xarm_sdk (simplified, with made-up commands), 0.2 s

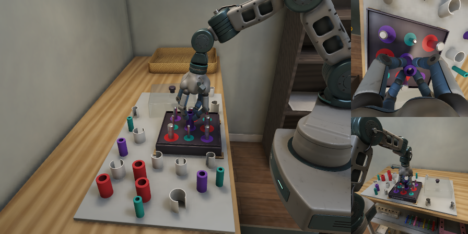R 424 -194 112, 16 10 -98, 83 -55 8, 24, tips 0 -22 157, 22 0 157, 0 22 157, -22 0 157. Base. Camera 370 536 552, 12 -84 -52, -99 -12 -4
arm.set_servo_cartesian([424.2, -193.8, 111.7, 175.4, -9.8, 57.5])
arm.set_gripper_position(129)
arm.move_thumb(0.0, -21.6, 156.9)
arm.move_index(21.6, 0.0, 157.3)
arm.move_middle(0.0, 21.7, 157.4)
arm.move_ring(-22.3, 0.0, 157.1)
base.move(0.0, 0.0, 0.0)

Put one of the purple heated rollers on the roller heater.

arm.set_servo_cartesian([424.2, -193.9, 108.6, 175.3, -9.8, 57.5])
arm.set_gripper_position(49)
arm.move_thumb(0.0, -14.5, 153.8)
arm.move_index(9.9, 0.0, 152.1)
arm.move_middle(0.0, 9.8, 152.1)
arm.move_ring(-10.4, 0.0, 151.9)
